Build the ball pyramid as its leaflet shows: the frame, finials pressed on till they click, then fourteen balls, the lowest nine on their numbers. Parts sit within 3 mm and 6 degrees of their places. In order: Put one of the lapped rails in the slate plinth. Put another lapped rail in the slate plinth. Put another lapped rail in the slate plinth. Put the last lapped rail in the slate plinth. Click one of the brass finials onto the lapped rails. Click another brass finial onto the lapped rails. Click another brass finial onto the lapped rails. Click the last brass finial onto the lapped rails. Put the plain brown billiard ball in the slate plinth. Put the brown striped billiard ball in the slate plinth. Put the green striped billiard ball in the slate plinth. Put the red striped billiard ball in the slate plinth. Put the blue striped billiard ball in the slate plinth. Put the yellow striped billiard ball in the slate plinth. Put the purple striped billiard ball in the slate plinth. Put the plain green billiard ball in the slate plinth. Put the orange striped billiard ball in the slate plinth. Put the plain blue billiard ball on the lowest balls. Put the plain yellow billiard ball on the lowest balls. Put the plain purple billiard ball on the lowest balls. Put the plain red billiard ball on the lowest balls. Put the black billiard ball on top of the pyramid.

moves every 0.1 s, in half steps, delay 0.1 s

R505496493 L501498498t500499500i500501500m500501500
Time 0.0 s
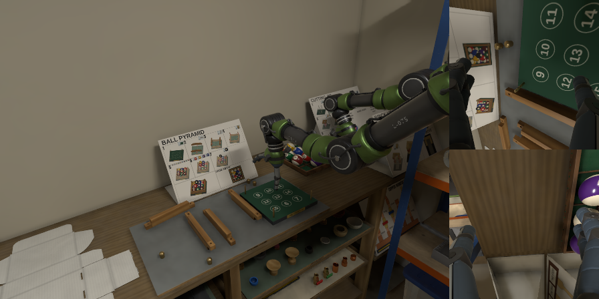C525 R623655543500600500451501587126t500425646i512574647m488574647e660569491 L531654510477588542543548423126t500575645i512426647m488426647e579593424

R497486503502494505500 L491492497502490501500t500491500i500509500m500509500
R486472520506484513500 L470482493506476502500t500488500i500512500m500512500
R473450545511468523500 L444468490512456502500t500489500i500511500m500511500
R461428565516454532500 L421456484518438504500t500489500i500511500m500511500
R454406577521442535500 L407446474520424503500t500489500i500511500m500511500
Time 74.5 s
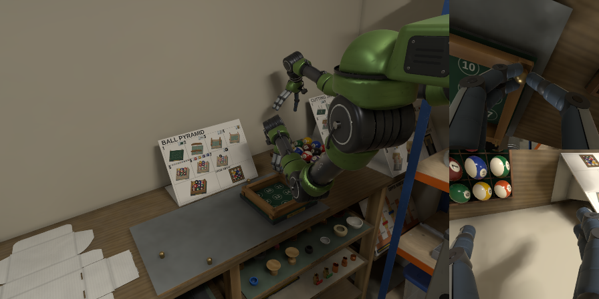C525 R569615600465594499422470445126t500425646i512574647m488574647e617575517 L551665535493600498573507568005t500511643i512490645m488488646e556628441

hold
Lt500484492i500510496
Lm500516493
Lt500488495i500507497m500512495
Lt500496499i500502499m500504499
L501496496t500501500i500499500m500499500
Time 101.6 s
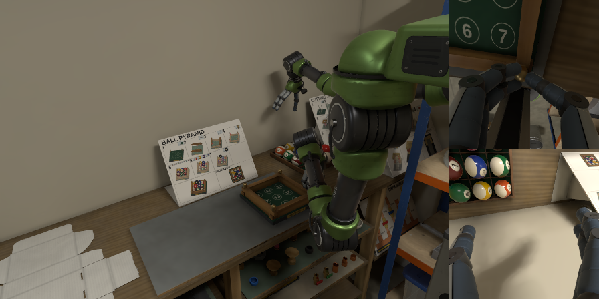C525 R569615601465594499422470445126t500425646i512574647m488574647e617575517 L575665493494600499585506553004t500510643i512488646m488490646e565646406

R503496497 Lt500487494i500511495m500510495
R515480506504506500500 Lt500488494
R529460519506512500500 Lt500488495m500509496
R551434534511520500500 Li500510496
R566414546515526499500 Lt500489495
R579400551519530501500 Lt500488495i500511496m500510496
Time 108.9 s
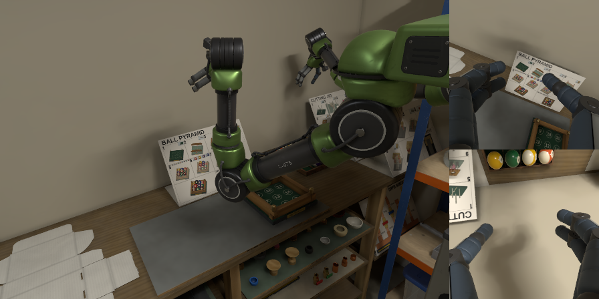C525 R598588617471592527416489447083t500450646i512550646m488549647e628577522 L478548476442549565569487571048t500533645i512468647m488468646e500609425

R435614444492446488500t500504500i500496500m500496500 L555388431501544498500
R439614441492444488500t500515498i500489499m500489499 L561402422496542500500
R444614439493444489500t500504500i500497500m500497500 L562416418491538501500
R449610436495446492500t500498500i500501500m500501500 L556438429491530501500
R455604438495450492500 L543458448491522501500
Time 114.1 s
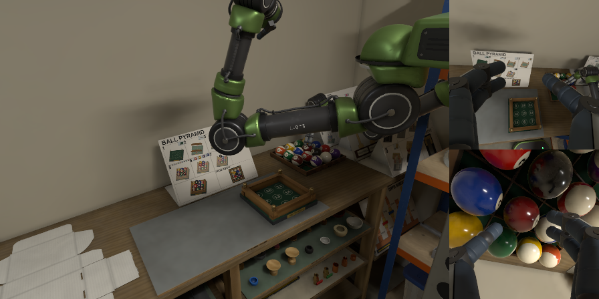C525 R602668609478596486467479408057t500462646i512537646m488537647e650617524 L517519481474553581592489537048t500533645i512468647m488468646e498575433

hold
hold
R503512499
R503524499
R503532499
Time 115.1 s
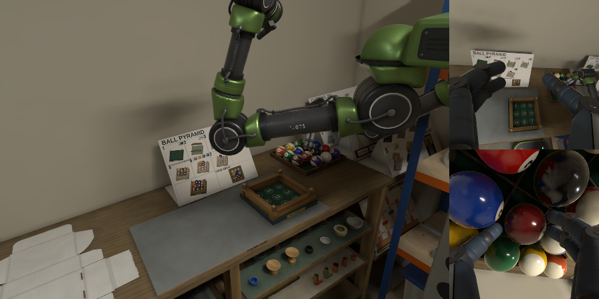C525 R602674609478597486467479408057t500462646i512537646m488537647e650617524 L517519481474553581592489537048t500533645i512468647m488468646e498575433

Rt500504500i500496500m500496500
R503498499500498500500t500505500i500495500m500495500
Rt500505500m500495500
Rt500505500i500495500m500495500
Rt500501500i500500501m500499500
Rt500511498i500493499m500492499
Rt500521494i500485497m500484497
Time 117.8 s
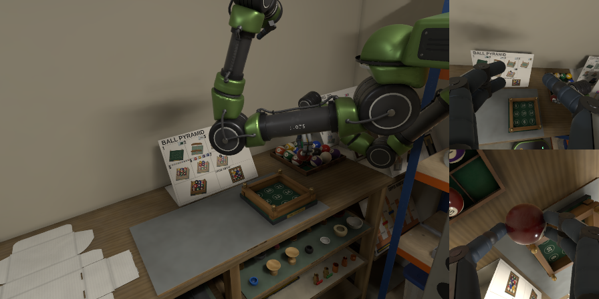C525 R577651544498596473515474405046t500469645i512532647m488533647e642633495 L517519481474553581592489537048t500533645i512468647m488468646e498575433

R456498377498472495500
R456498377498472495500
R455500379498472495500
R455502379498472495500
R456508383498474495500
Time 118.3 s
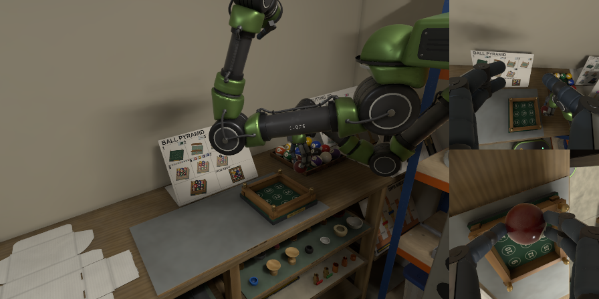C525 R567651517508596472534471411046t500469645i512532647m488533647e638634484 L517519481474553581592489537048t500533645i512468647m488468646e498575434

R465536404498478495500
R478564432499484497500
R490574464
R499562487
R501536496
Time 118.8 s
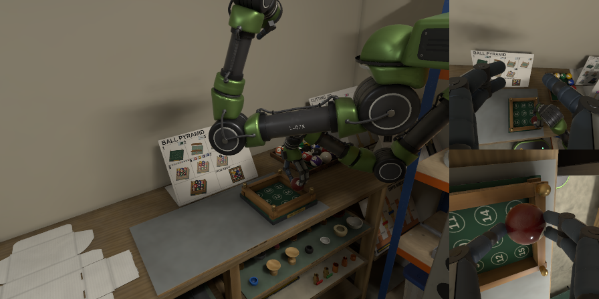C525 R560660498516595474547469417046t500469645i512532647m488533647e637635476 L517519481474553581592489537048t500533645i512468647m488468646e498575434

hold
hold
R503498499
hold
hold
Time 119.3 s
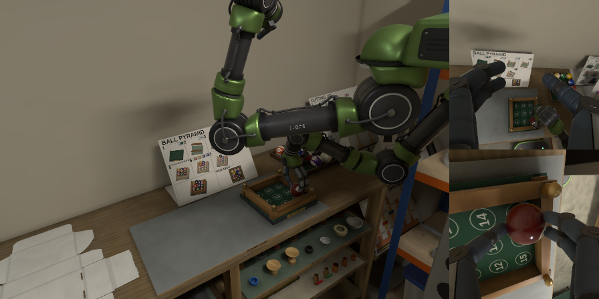C525 R560665497515595473547469417046t500469645i512532647m488533647e638636475 L517519481474553581592489537048t500533645i512468647m488468646e498575434

hold
R504506501
R503514503
R503518503
R504514501
R504508500
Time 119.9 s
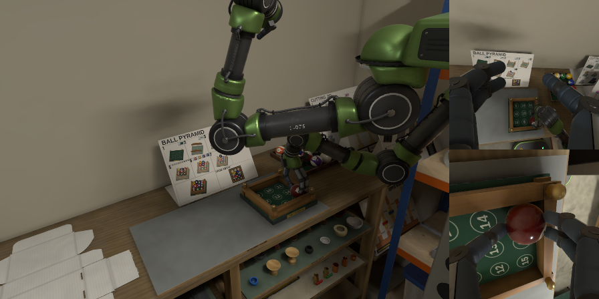C525 R560667498515595473547469417046t500469645i512532647m488533647e639637475 L517519481474553581592489537048t500533645i512468647m488468646e498575434

hold
hold
hold
R503500499500498500500t500512497i500488497m500488497
Rt500501500i500499500m500499500
Rt500499500i500501500m500501500
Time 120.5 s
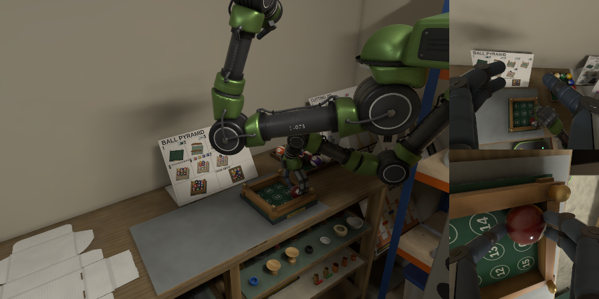C525 R560669498515595474547469417047t500469645i512532647m488533647e639637475 L517519481474553581592489537048t500533645i512468647m488468646e498575434

Rt500498500i500503500m500503500
Rt500497500i500504500m500504500
Rt500497500
hold
R503494499t500497500m500501500
R503472499m500499500
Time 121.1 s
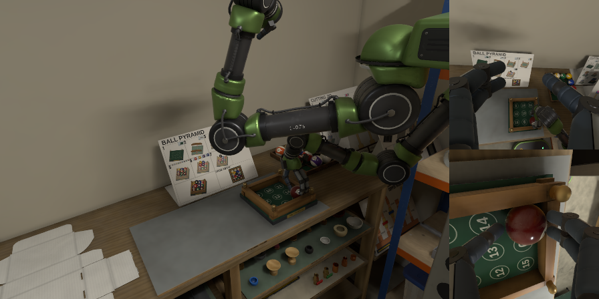C525 R560669498515595474548469418055t500465645i512537647m488537647e639637475 L517519481474553581592489537048t500533645i512468647m488468646e498575434

R504450506
R511440534504508501500t500499501
R522444568507516505500
R530462597509522505500
R534482611511524504500
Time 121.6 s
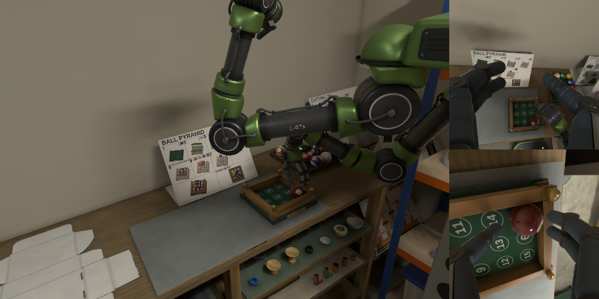C525 R561661501514596474546471416057t500462645i512537647m488537647e638636477 L517519481474553581592489537048t500533645i512468647m488468646e498575434

R535494618511526504500
R535498619513526505500
R535498619513528505500
R535498618516528504500
R535498618516526502500
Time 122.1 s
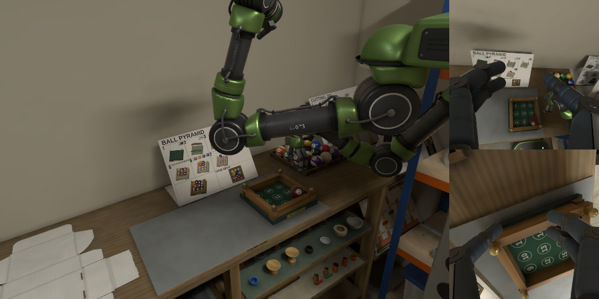C525 R568658529505598481528480406058t500462646i512537647m488537647e640635486 L517519481474553581592489537048t500533645i512468647m488468646e498575434

R535498619516526502500
R535498619515526501500
R534498617515528501500
R534498617515528501500
R532502614515526501500
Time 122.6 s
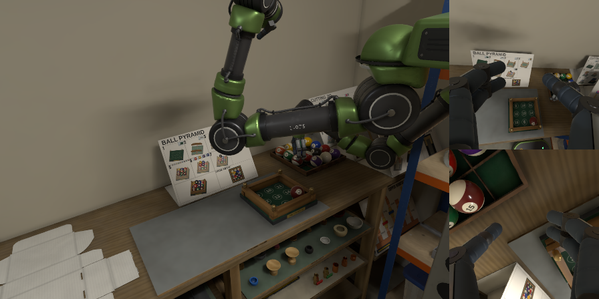C525 R575658556501600491507491401057t500462646i512537647m488537647e640632495 L517519481474553581592489537048t500533645i512468647m488468646e498575434

R531520601513522500500
R526540580511518500500
R516552549508512501500
R509552522
R503534503
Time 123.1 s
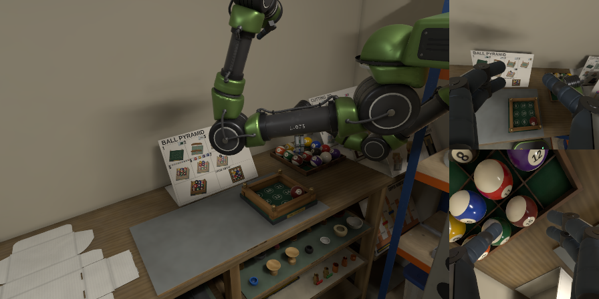C525 R580664577500600499491499400057t500462646i512537647m488537647e640628502 L517519481474553581592489537048t500533645i512468647m488468646e498575433

hold
hold
R503500499
R503500499
hold
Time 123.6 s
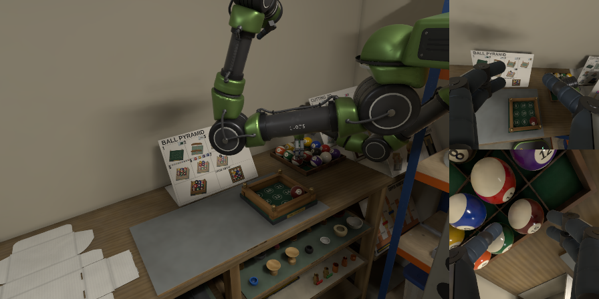C525 R580668578500600500490500400057t500462646i512537647m488537647e641629502 L517519481474553581592489537048t500533645i512468647m488468646e498575433

hold
R503510499
R503524497
R503532497
R503530497
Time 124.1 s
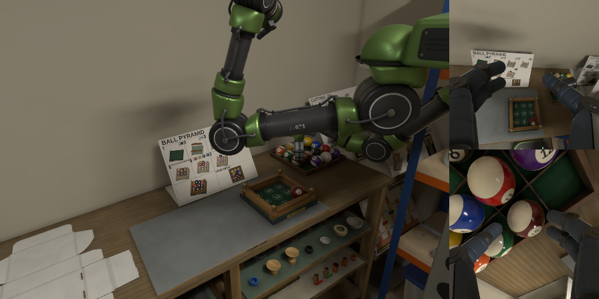C525 R580671578500600500490500400057t500462646i512537647m488537647e641629502 L517519481474553581592489537048t500533645i512468647m488468646e498575433

R503518499
R503508499500500500500
hold
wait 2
R503498499500498500500t500505500i500495500m500495500
hold
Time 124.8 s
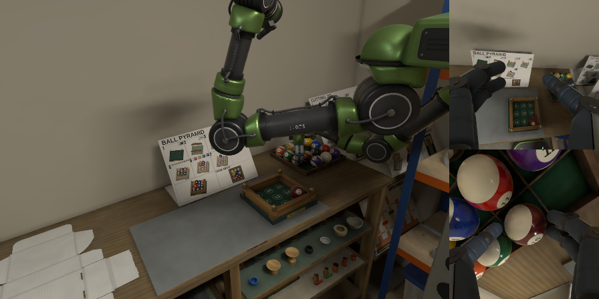C525 R580674577500600500490500400057t500462646i512537647m488537647e642630501 L517519481474553581592489537048t500533645i512468647m488468646e498575433

Rt500505500i500495500m500495500
Rt500501500i500495500m500499500
Rt500506499i500496499m500496499
Rt500516496i500489498m500488498
Rt500526491i500481495m500480495
R503494499t500528490i500479494m500478494
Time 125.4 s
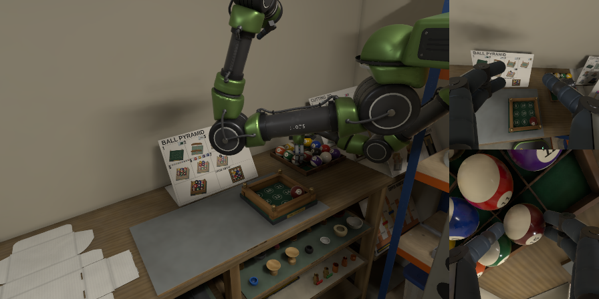C525 R580674577500600500491500400049t500467646i512533647m488533647e642630501 L517519481474553581592489537048t500533645i512468647m488468646e498575433

R503470499i500477494m500477494
R503438499
R500402496
R497384486
R482396455496498500500
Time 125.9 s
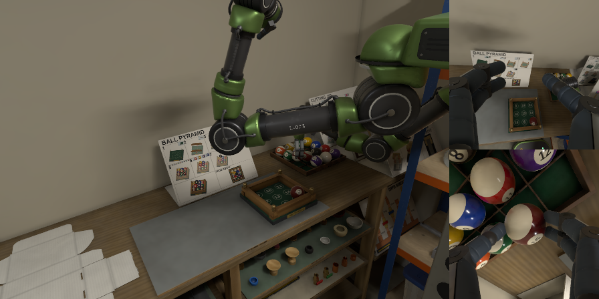C525 R580666577500600500491500400046t500469645i512532647m488533647e641629502 L517519481474553581592489537048t500533645i512468647m488468646e498575433

R466424424491496501500
R451458397489494500500
R445482384487494500500
R445496377487494500500
R445498377487494501500
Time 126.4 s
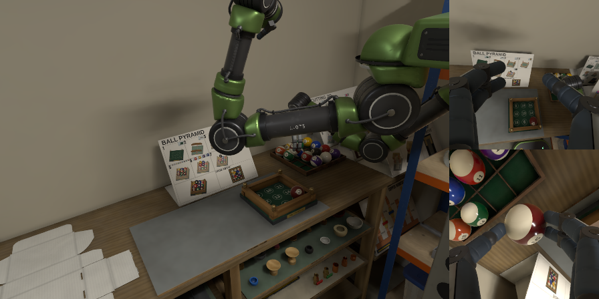C525 R574651564500600496494496400046t500469644i512532647m488533647e635627498 L517519481474553581592489537048t500533645i512468647m488468646e498575433

R445498377487492501500
R444498379487492500500
R445498377487494500500
R443498377487494500500
R443498377487494501500
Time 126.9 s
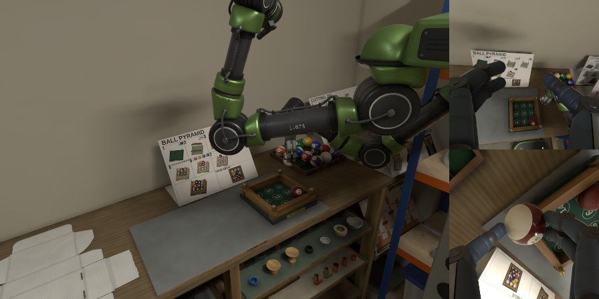C525 R559651533500599486499486401046t500469644i512532647m488533647e630628488 L517519481474553581592489537048t500533645i512468647m488468646e498575434

R443498379487494501500
R444498379487494500500
R444498379487494500500
R445498377487494500500
R446504382487494500500
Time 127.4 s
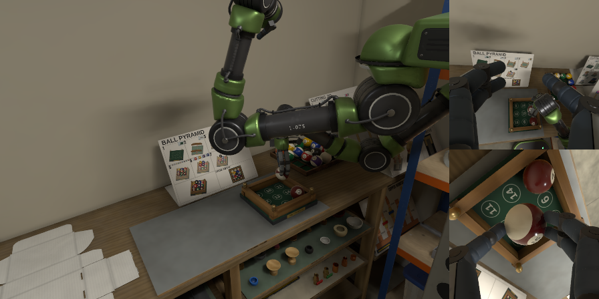C525 R546651506501597477504477403046t500469644i512532647m488533647e623625479 L517519481474553581592489537048t500533645i512468647m488468646e498575434

R453530395489494500500
R461556415491496501500
R479576447
R492576476
R502562494
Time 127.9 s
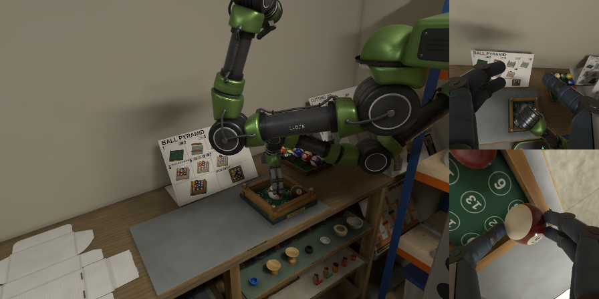C525 R536659484503595470507470405046t500469644i512532647m488533647e619623472 L517519480474553581592489537048t500533645i512468647m488468646e498575434

R504542500
R504522501499500502500
Rt500525492i500477493
hold
hold
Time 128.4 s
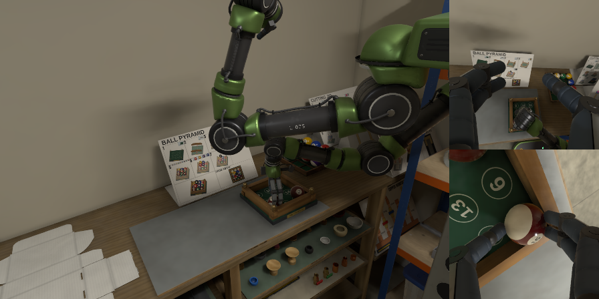C525 R536669484503595469507469405046t500469645i512532647m488533647e620624471 L517519481474553581592489537048t500533645i512468647m488468646e498575434

hold
R503498499500498500500t500519495i500483496m500482496
Rt500507499i500494499m500494499
Rt500499500i500501500m500501500
Rt500498500i500502500m500502500
Rt500497500i500503500m500503500
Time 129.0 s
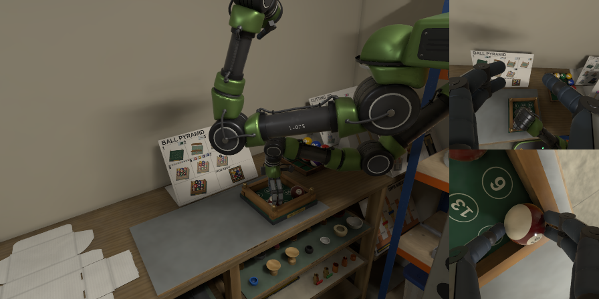C525 R536669484503595469508469405050t500467645i512534647m488534647e620624471 L517519481474553581592489537048t500533645i512468647m488468646e498575434

Ri500503500m500503500
Rt500498500
R504494500t500498500
R504470500t500498500
R505444504
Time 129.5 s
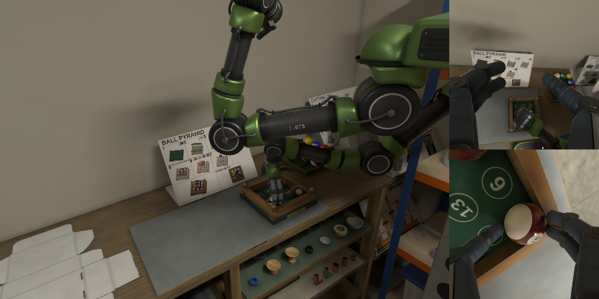C525 R536668484503595469508469405055t500464645i512536647m488537647e620624471 L517519481474553581592489537048t500533645i512468647m488468646e498575434

R511422523502500501500
R521418548504502500500t500499501
R530438579506504500500
R538466604508506501500
R544488618511506500500
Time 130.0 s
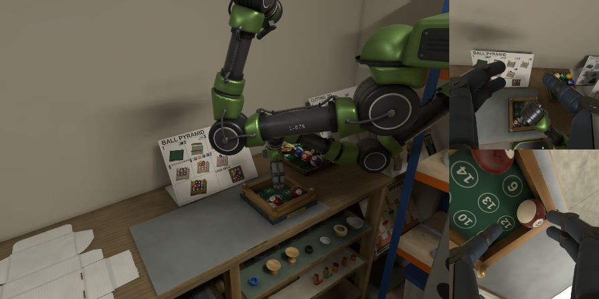C525 R539654493502596472507472404057t500462646i512537647m488537647e619623474 L517519480474553581592489537048t500533645i512468647m488468646e498575434

R547496622511506500500
R547498622511506500500
R547498622511506500500
R545498621511506500500
R545498621513506500500
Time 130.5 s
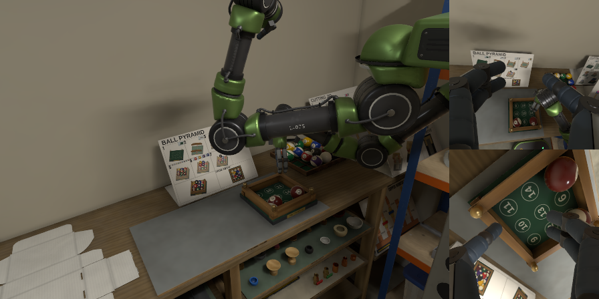C525 R548653521501598479502479402057t500462646i512537647m488537647e624624484 L517519481474553581592489537048t500533645i512468647m488468646e498575434

R544498623513506500500
R547498622513506500500
R547498622511506500500
R547498622511506500500
R547498622511506500500
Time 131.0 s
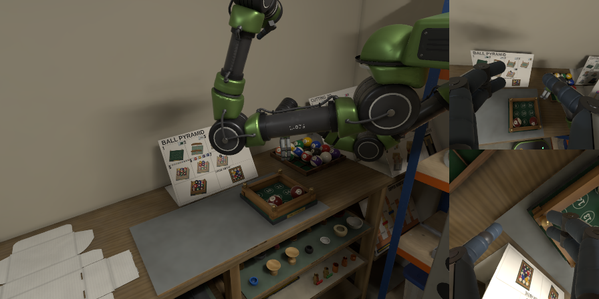C525 R558653549500599487498487401057t500462646i512537647m488537647e627623495 L517519481474553581592489537048t500533645i512468647m488468646e498575434

R545498621513506500500
R545496621513506500500
R545498621513506500500
R545504621511506500500
R542514616511506500500
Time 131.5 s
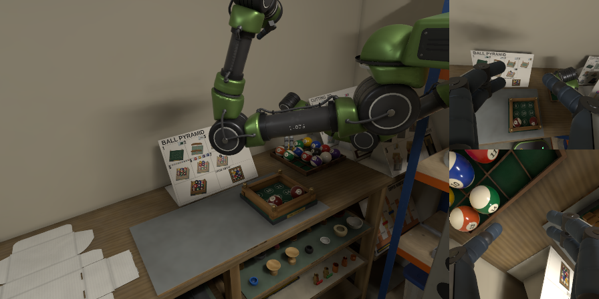C525 R567653577500600495493495400057t500462646i512537647m488537647e630619506 L517519481474553581592489537048t500533645i512468647m488468646e498575433

R536540588
R524564556506502500500
R513572524
R506564507
R503540499
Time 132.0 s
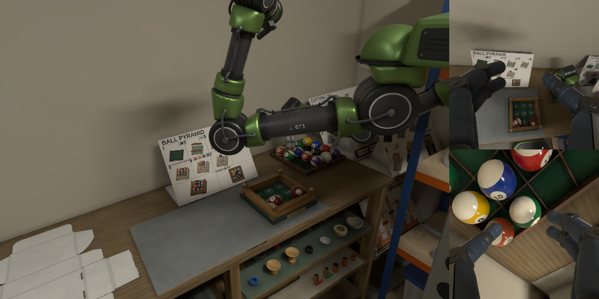C525 R572664592501600499491499400057t500462646i512537647m488537647e632614514 L517519481474553581592489537048t500533645i512468647m488468646e498575433

hold
R503504499
hold
hold
hold
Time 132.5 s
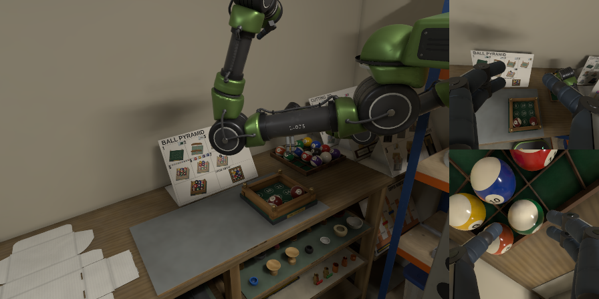C525 R572668592500600500491500400057t500462646i512537647m488537647e632615513 L517519481474553581592489537048t500533645i512468647m488468646e498575433

R503508497
R503520497
R503530497
R503528499
R503518499
hold
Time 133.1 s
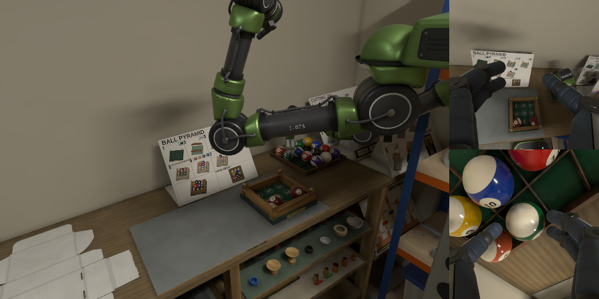C525 R572672592500600500491500400057t500462646i512537647m488537647e632615513 L517519481474553581592489537048t500533645i512468647m488468646e498575433

hold
hold
Rt500505500i500495500m500495500
hold
Rt500505500i500495500m500495500
Rt500506500i500495500m500495500
